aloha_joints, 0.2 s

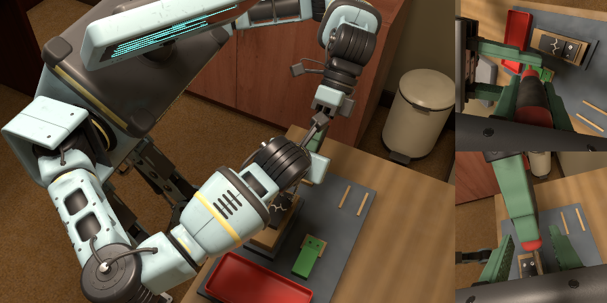R joints 130 37 -79 103 -63 62 -24, 496 -17 1056, 1 72 -70, 100 -1 1, 46. L joints 133 32 -78 98 -62 67 -112, 497 4 1070, -1 -66 -75, 0 75 -66, 29. Torso joints 341. Base. Camera 652 -632 1821, -31 56 -77, 88 48 0
[2.320, 0.562, -1.369, 1.718, -1.087, 1.174, -1.958, 0.26, 2.267, 0.648, -1.371, 1.799, -1.093, 1.078, -0.416, 0.42, 0.341, 0.000, 0.000, 0.000]

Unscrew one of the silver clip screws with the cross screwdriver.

[2.320, 0.562, -1.368, 1.718, -1.087, 1.174, -1.958, 0.00, 2.267, 0.649, -1.371, 1.799, -1.093, 1.079, -0.416, 0.49, 0.341, 0.000, 0.000, 0.000]
